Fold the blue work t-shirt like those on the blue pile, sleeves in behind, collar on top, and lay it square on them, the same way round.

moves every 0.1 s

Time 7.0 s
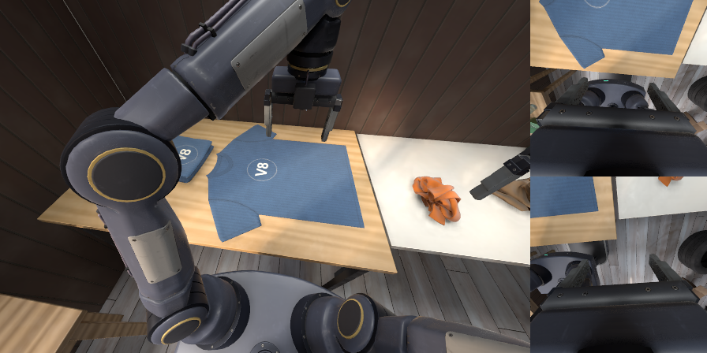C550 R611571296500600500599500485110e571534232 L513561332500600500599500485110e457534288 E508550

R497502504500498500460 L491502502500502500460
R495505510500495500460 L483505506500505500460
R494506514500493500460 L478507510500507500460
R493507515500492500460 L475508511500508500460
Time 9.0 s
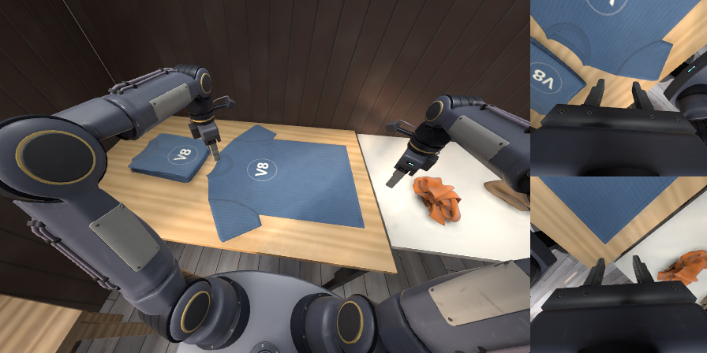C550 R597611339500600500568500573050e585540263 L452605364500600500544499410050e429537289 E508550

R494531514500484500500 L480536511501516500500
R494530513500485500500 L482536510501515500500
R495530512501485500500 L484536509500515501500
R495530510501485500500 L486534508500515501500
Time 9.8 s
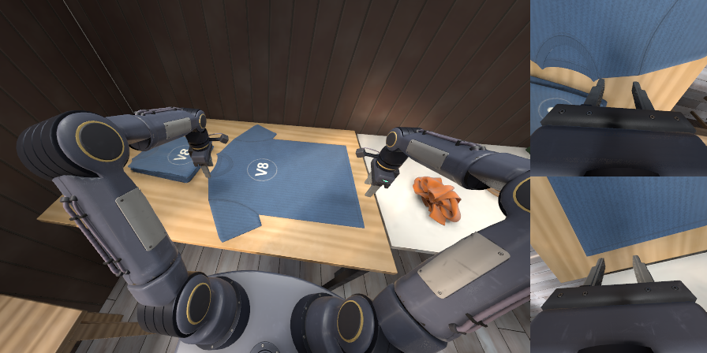C550 R593638349500600500530500595050e590547277 L439636372500600500501500400050e427544302 E508550

R497521504500490500500 L495525504500510500500
R498519503500492500500 L496523503501509500500
R498516502501493500500 L497519502501507500500
R499513501501494500500 L498515501500505500500
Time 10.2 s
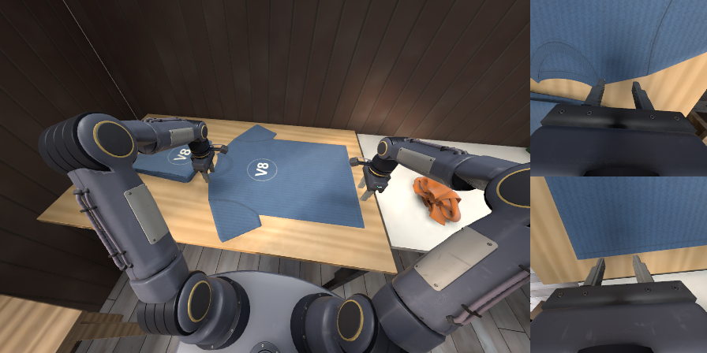C550 R592647351500600500518500598050e592551281 L438646374500600500488500401050e426547307 E508550

R499507500 L499509500500503500500
hold
hold
hold
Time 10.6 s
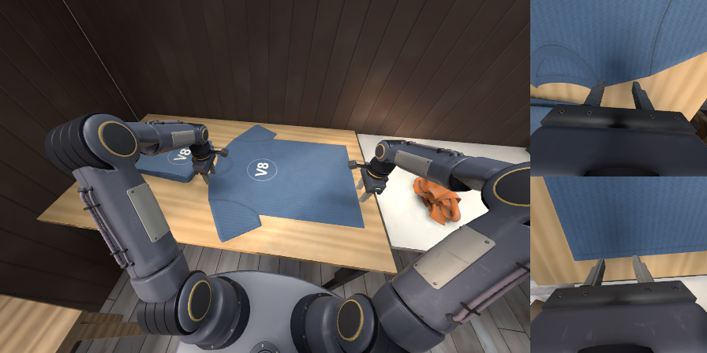C550 R592648351500600500515500599050e592552282 L437649374500600500485500401050e426548308 E508550

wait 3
R500499499 L500498499
hold
L500499499
R500499499
hold
R500503499 L500503499
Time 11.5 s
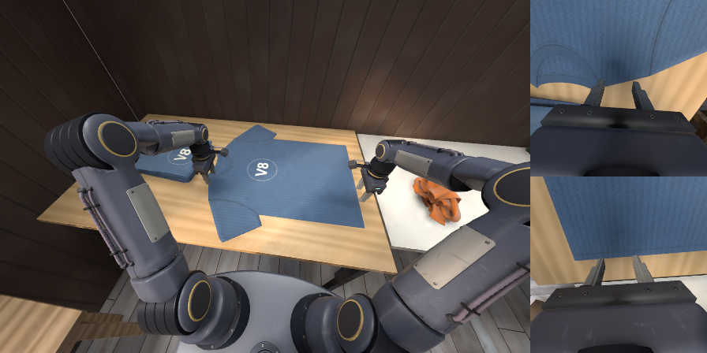C550 R592648351500600500515500599050e592552282 L437648374500600500485500401050e426548308 E508550

R499510498 L499511498
R499516498 L499517498
R499519499 L499519498
R499520498 L500519498
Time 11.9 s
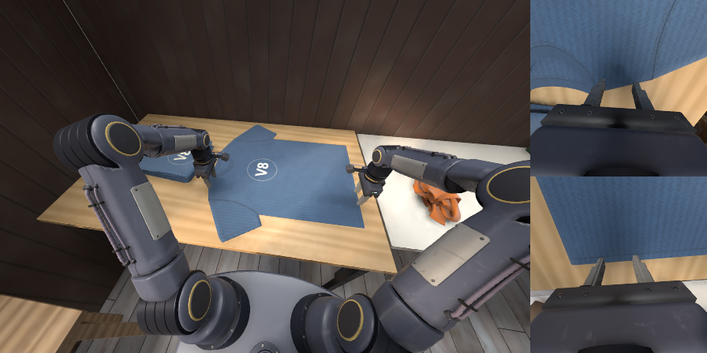C550 R592655351500600500515500599050e593554284 L437655374500600500485500401050e426550311 E508550

R499518497 L500518498
R500515498 L499515498
R500511499 L499511498
R499507499 L499507499
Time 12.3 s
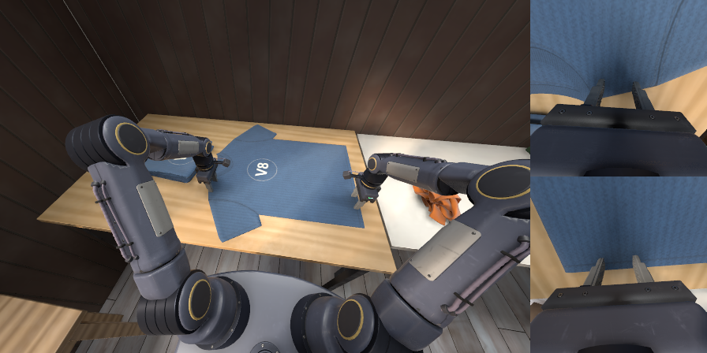C550 R592662350500600500515500599050e594556287 L437662373500600500485500401050e426553314 E508550

R499505499 L499505499
R500503499 L500503499
R500502499
L500503499
hold
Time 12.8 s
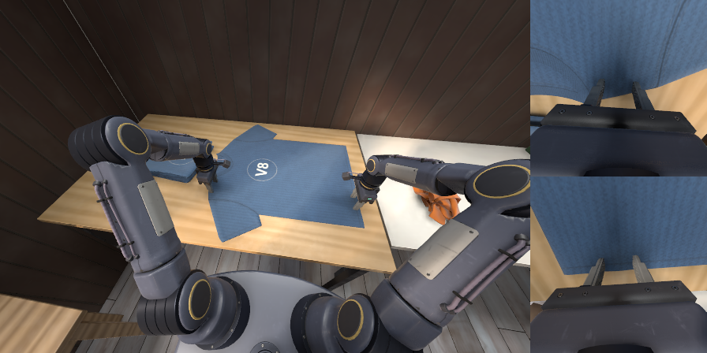C550 R592663350500600500515500599050e594557288 L437663373500600500485500401050e426553315 E508550

hold
R499502499500500500497 L500502499500500500497
R499501499500500500496
R500501499500500500508
L500502499500500500508
R500501499500500500497 L500502499500500500497
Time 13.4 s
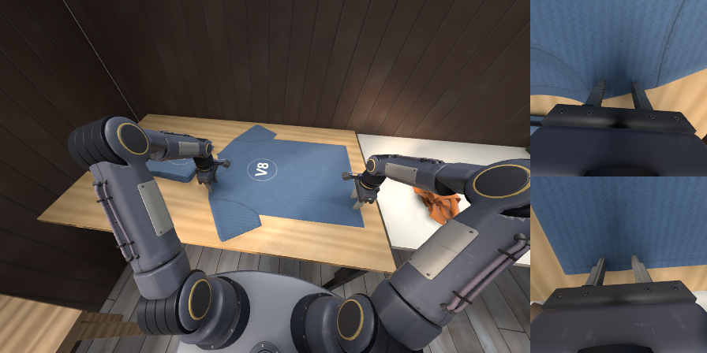C550 R592663350500600500515500599046e594557288 L437663373500600500485500401047e426553315 E508550

hold
hold
R499501499500500500508 L500502498500500500497
R499501498500500500497
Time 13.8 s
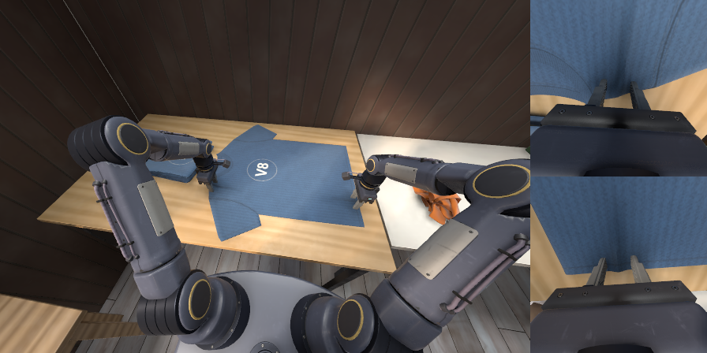C550 R592663350500600500515500599044e594557288 L437663373500600501485501401042e426553315 E508550

L499502498499500500497
hold
R500501499500500500497 L500502499500500500497
hold
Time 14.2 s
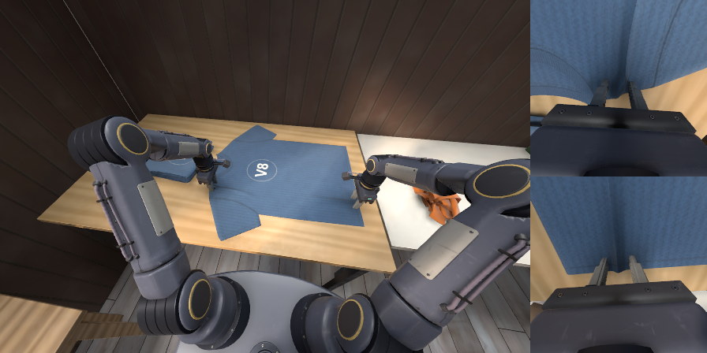C550 R592663350500600500515500599038e594557288 L437663373500600500485500401036e425553315 E508550

R500501499500500500497 L500502498500500500497
R500501499500500500490 L500502498500500500490
R500501499500500500490 L500502499499500500490
R500501499500500500490 L499502499499500500490
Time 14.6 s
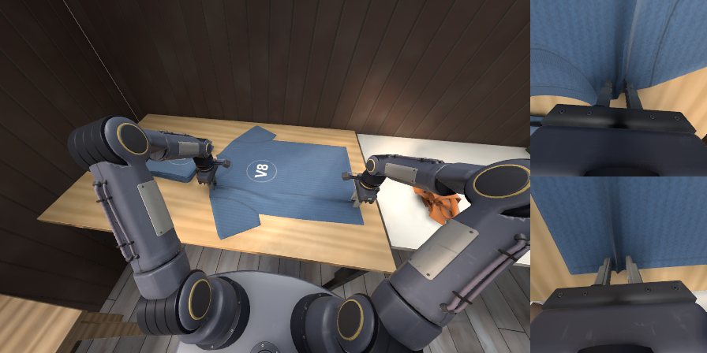C550 R592663350500600500515500599019e594557288 L437663374500600500485500401018e425553315 E508550

R500501499500500500490 L499502499500500500490
R500501499500500500491 L500502498500500500492
R500501499500500500492 L500502498500500500493
R500501499500500500495
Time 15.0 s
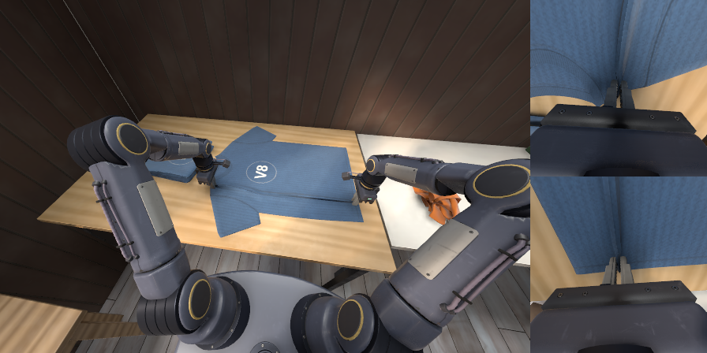C550 R592663350500600500515500599004e594557288 L437663373500600501485501401006e425553315 E508550

hold
hold
hold
hold
R500501499500500500490
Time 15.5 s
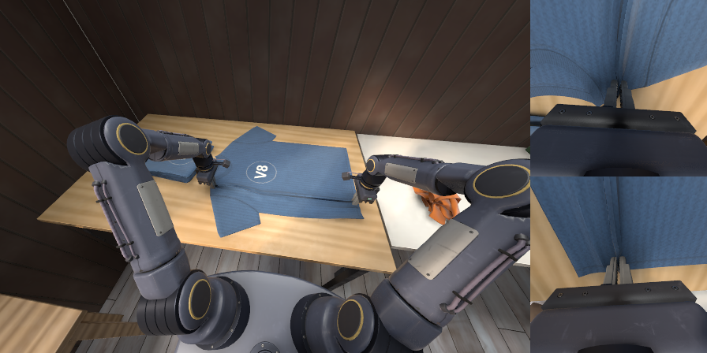C550 R592663350500600500515500599004e594557288 L437663373500600501485501401006e425553315 E508550

hold
R500497499 L500498499
R500492501501500500500 L500493501501500500500
R500486503502500500500 L500486503502500500500
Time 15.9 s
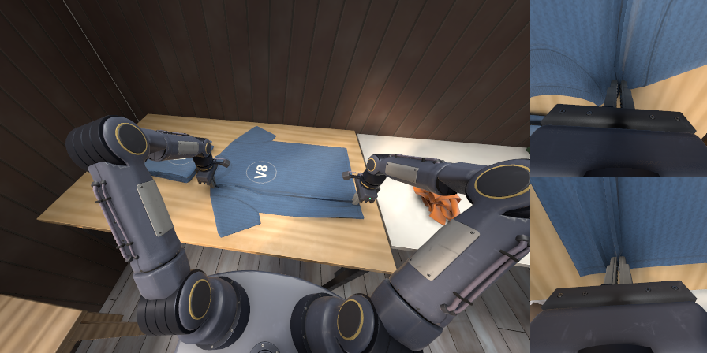C550 R592662350500600501515499599004e594556287 L437662374500600501485501401005e425553314 E508550

R501482504503499499500 L500482504503500500500
R502479505503499499500 L500479505503500500500
R502477506503500500500 L500477506503500500500
R502475508504500500500 L501475508504500499500
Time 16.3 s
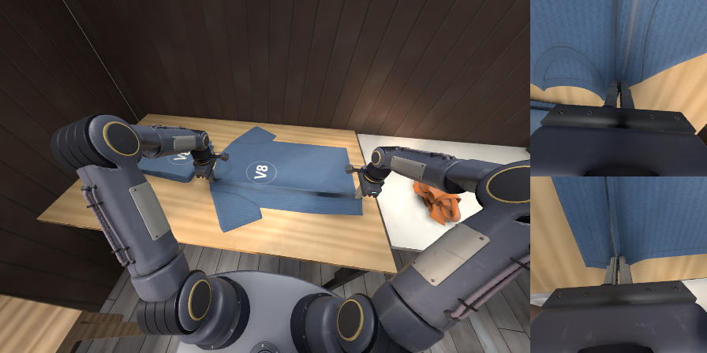C550 R592653353501600505515495599004e593553283 L437653376501600505485505401005e425549310 E508550

R501474509505500499500 L501474509504500499500
R501471510505500499500 L500472510505500499500
R502470512505500499500 L500470512505500500500
R503470513505500499500 L501470513505500500500
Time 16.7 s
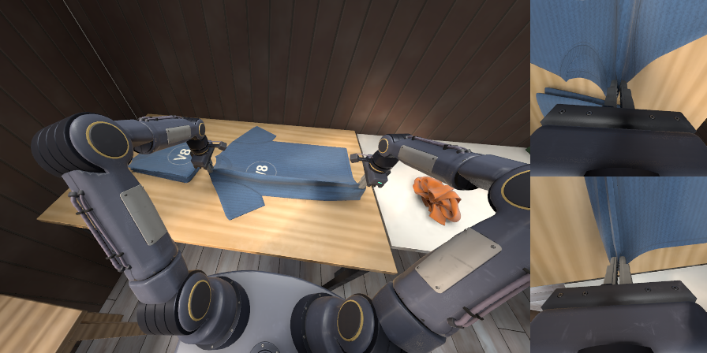C550 R593641358502599512514488598004e591549280 L438641381502599512485512402005e425546305 E508550

R503471514505500499500 L502470515505500499500
R503469516505500499500 L502470516505500499500
R503469518506500499500 L502470518506500499500
R503471518506500499500 L502471519506500499500
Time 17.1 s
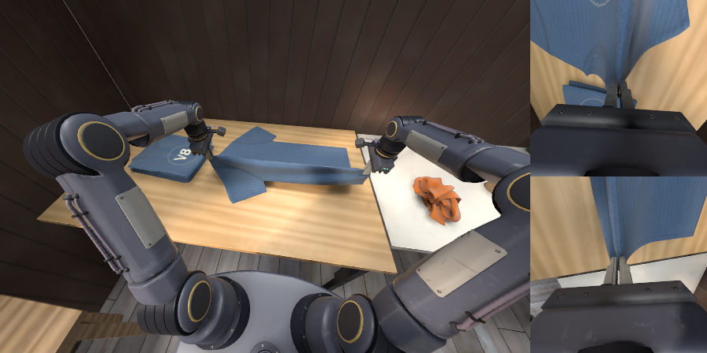C550 R594628365503598520514480597004e589548278 L439628388503598520486520403005e425545303 E508550

R503471519506500499500 L502470520506500499500
R504473520506500499500 L502473520505500500500
R504474521506500499500 L503474520505500500500
R503476521505500499500 L503476521506500499500
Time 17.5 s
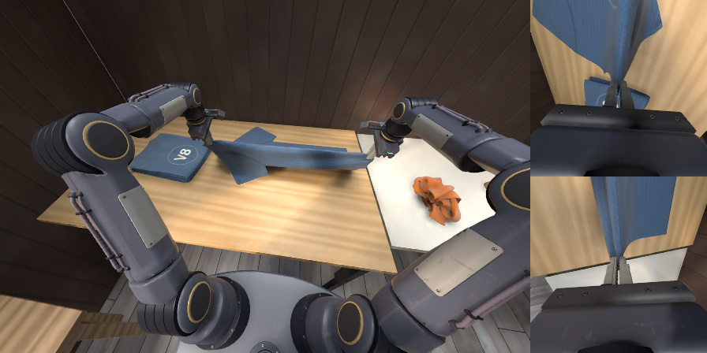C550 R596616374504596528514472595004e588548280 L440616398504596528486528405005e426546305 E508550

R503477521505500499500 L502477521506500499500
R503479520505500499500 L502479521505500500500
R503480520505500499500 L503481520504500500500
R503482519505500500500 L503482519504500499500
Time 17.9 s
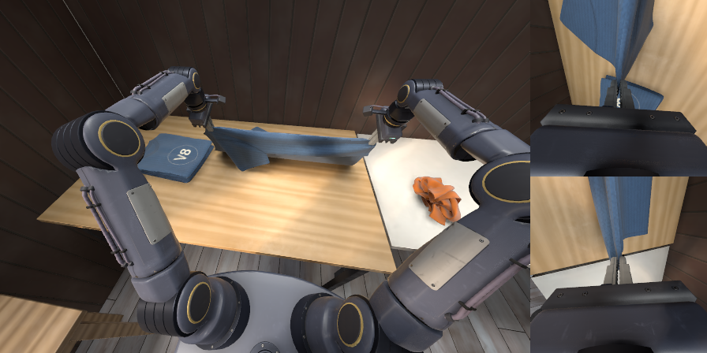C550 R597606384505594534513465593004e587551285 L441607407505594535486535407005e428548309 E508550

R502484518505500500500 L502484517504500499500
R502486516504500499500 L502486516504500500500
R502488514503501499500 L502488515504500500500
R502490513503501499500 L501490513
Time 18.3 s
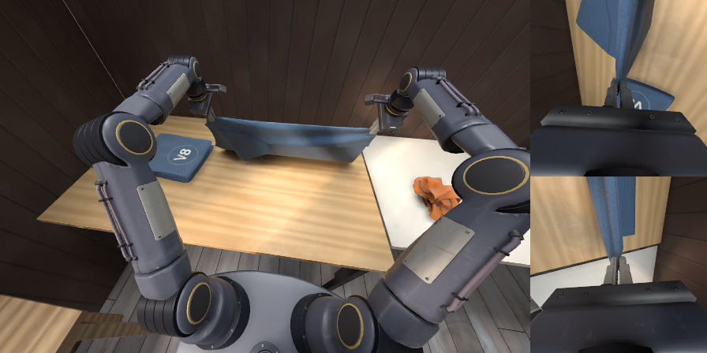C550 R598601392506592539514460591004e586553290 L443601415506592540486540409005e430551313 E508550

R502491511503500499500 L501491510502499500500
R501494506 L501494506502500500500
hold
hold
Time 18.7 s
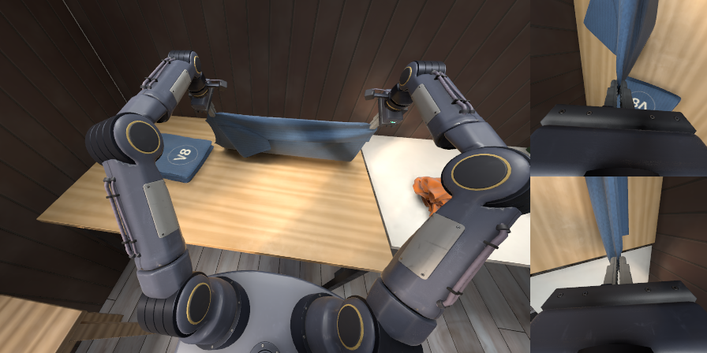C550 R599598395506591542513458590004e585555293 L443598418506591542486542410005e432553316 E508550

hold
hold
hold
hold
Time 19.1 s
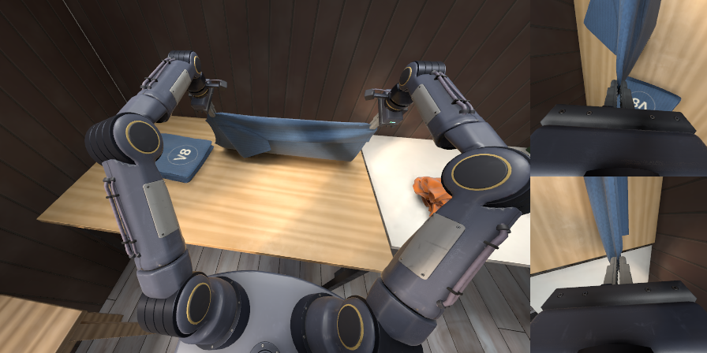C550 R599598395506591542513458590004e585555293 L443598418506591542486542410005e432553316 E508550

hold
hold
hold
hold
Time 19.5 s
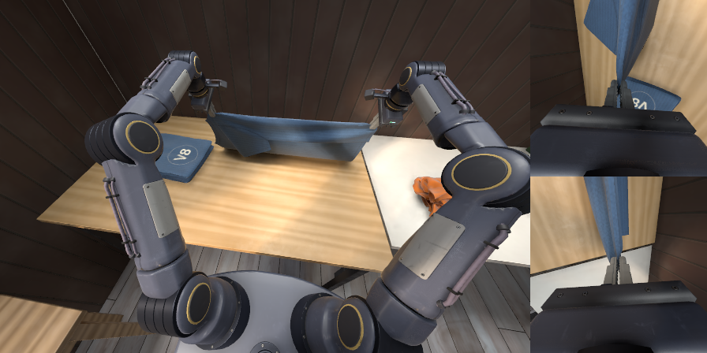C550 R599598395506591542513458590004e585555293 L443598418506591542486542410005e432552316 E508550

hold
hold
hold
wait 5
R500499498 L499499498
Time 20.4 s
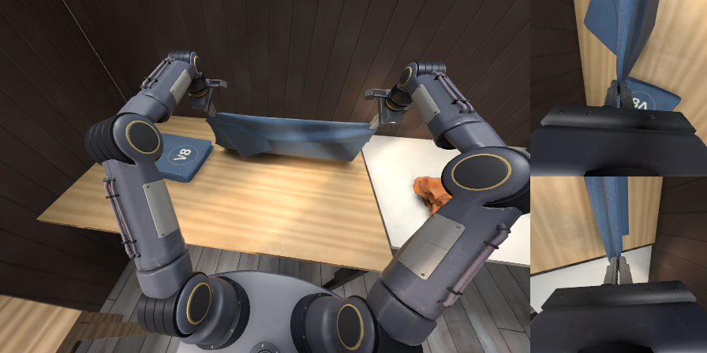C550 R599598395506591542513458590004e585555293 L443598418506591542486542410005e432552316 E508550

R500501495 L499501495
R500502492 L499502492
R499503489 L498503489
R498504488 L498505488
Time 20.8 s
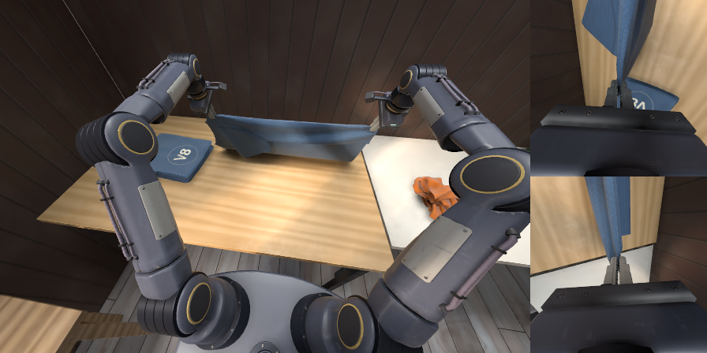C550 R599600392506591542513458590004e586553290 L443600416506591542486542410005e430550313 E508550

R498506486e506495487 L497506486
R498508484 L497508484
R498510482 L497509482
R497511481 L497511481
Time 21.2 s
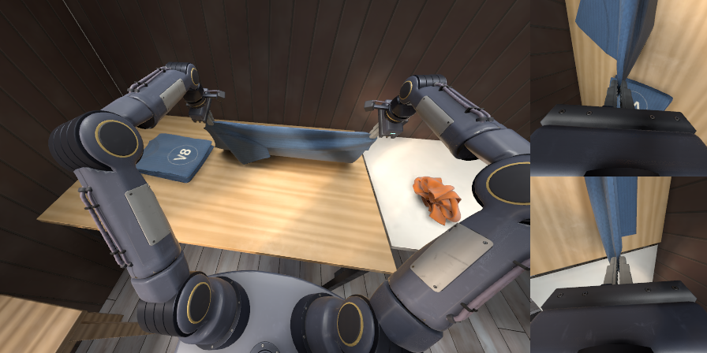C550 R598603386506591542513458590004e588550283 L442603409506591542486542410005e428547307 E508550

R498513480 L497513480
R498515479 L497515479
R497517478 L497517478
R497518476 L496519476
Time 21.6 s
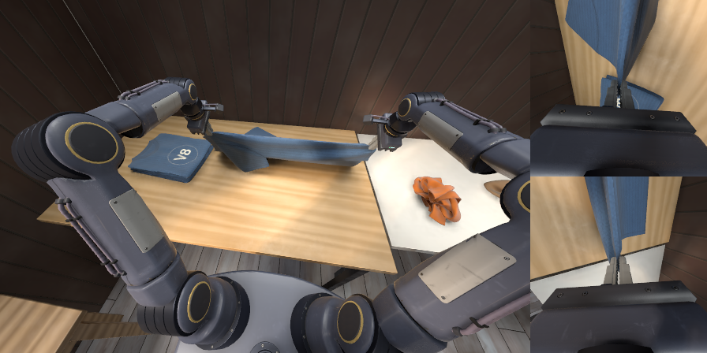C550 R596610377506591542513458590004e589546275 L441610401506591542486542410005e425543300 E508550

R497520475 L496520475
R496522475 L496522475
R497524474 L496524474
R497524474 L496525474
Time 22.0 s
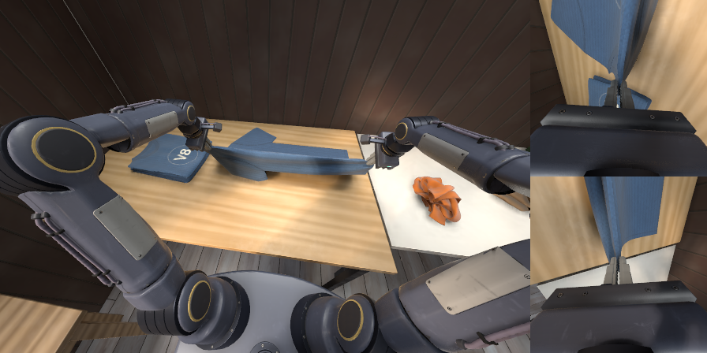C550 R595621367506591542513458590004e588543267 L439621390506591542486542410005e423540293 E508550

R497525474 L496525474
R496526474 L496525474
R496527473 L496526473
R497526473 L496526473
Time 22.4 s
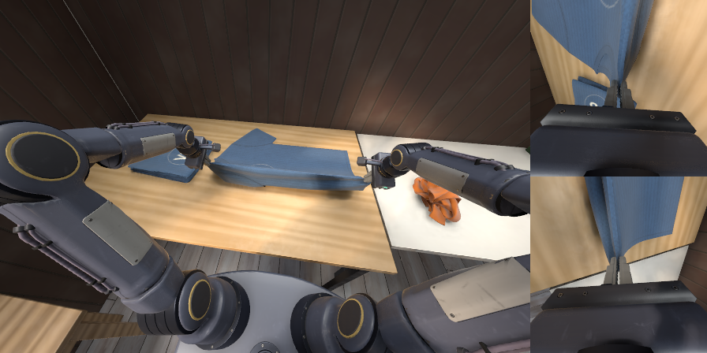C550 R593633355506591542513458590004e587541262 L437633379506591542486542410005e421539288 E508550

R497524474 L496525474
R496524474 L497525474
R497524475 L496523475
R497522476 L496522476
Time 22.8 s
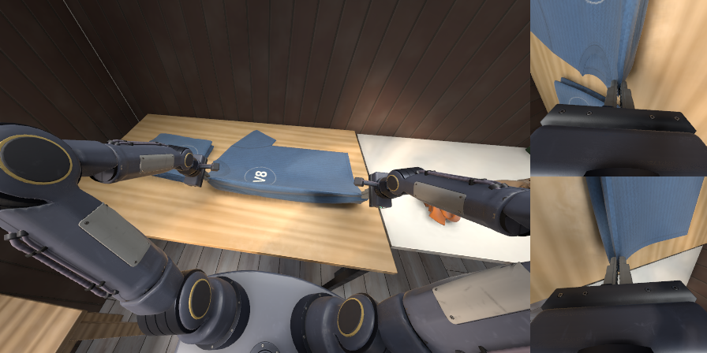C550 R591644345506591542513458590004e587540260 L436644368506591542486542410005e421538286 E508550

R497519477 L496520477
R497518478 L497518478
R497516480 L497515479
R497514480 L498514480
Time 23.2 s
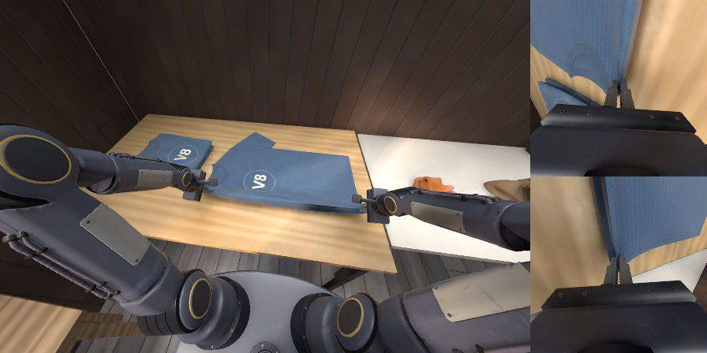C550 R590652335506591542513458590004e586540259 L434652358506591542486542410005e420538285 E508550

R498511482 L497512482
R498510483 L497510483
R498508485 L498508485
R498507486 L498507486
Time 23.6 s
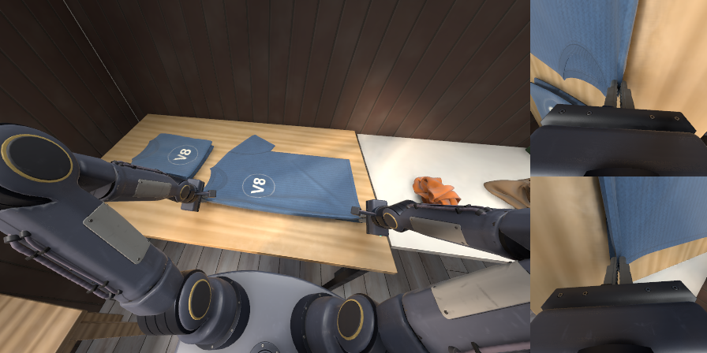C550 R589657328506591542513458590004e585539259 L433657351506591542486542410005e421538285 E508550

R499505487 L498505488
R499504489 L498504489
R499503490 L499503490
R499501492 L498502492
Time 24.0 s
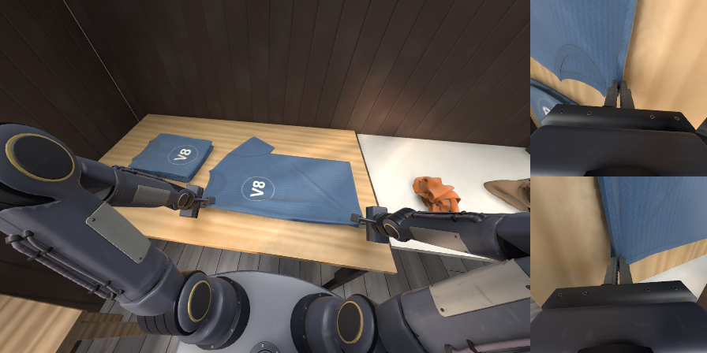C550 R588659324506591542513458590004e583538259 L433659347506591542486542410005e422538285 E508550

R499500495
hold
L500499499
hold
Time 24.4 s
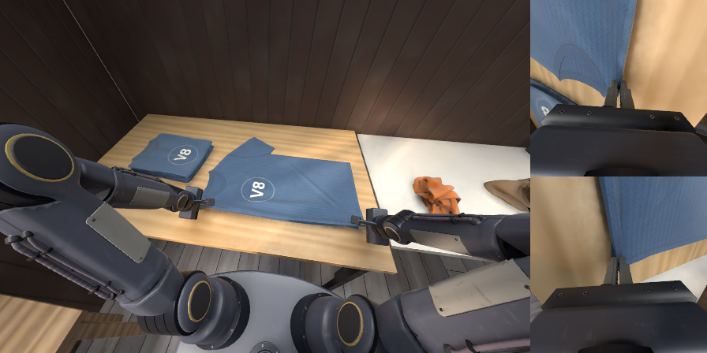C550 R588659322506591542513458590004e583538259 L432659346506591542486542410005e422538284 E508550

hold
hold
hold
R501499499500500500521 L500499499500499500519
hold
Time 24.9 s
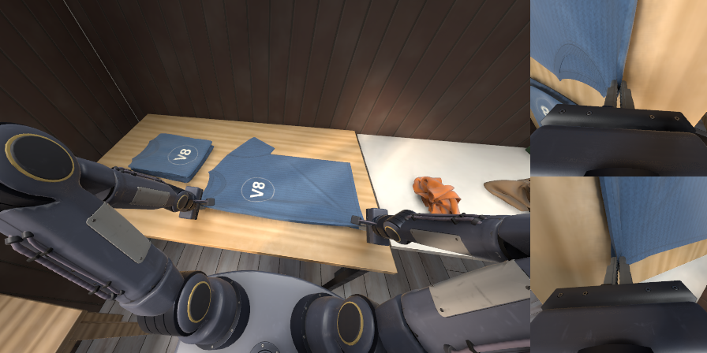C550 R588659322506591542513458590005e583538259 L433659346506591542487542410005e422537284 E508550

L500500499500500500500
hold
hold
hold
